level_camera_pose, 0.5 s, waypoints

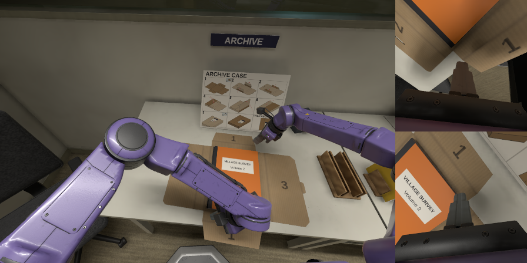R 275 633 469, -29 94 16, 60 5 80, 0. L 60 640 149, -38 91 16, 36 31 -88, 0. Base. Head -2 50. Camera 717, 0 77 64, 100 0 0
R569658367471594516560505580000 L515660287462591516536531412000 B500500500 E500500

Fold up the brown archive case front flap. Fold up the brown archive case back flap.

R563667392495598520517481597000 L523667268494599487499487401000
